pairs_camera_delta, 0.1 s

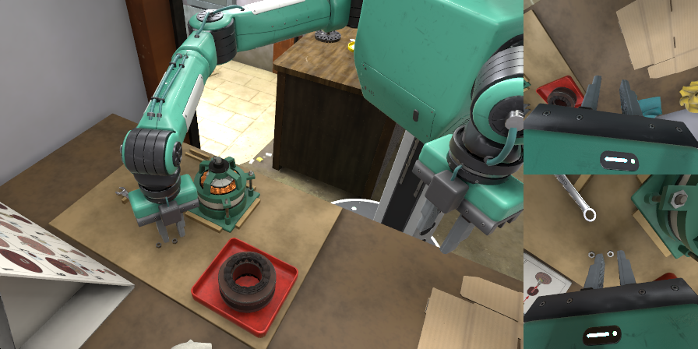R -175 114 721, -2 72 70, 89 -30 33, 21. L 232 76 482, -1 72 70, 46 62 -63, 30. Base. Camera 1446, 2 -72 -69

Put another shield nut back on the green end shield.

R: position x=+0 y=+11 z=+10 rotation rx=-0.1 ry=+0.0 rz=+0.1 | L: position x=+0 y=+0 z=+0 | base forward=+0 left=+0 turn_left=+0.0
